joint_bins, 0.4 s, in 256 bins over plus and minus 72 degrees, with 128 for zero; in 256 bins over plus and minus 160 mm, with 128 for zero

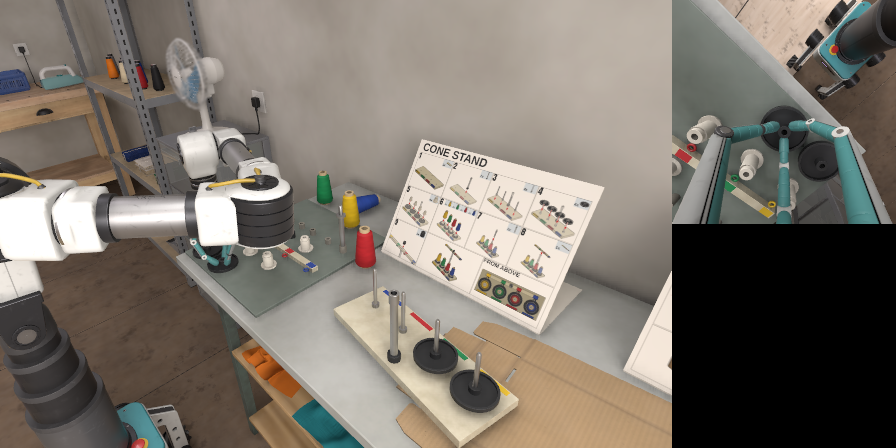R joints 89 39 -88 114 -95 91 152, 425 -73 26, 0 0 -100, -23 97 0, 17, tips 0 -14 200, 13 8 200, -13 8 200. Torso joints 286. Base. Camera 73 -961 630, 55 67 -50, 75 -66 -6

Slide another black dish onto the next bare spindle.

129 128 128 128 129 129 128 0 128 135 125 121 123 125 136 123 124 128 128 128 128
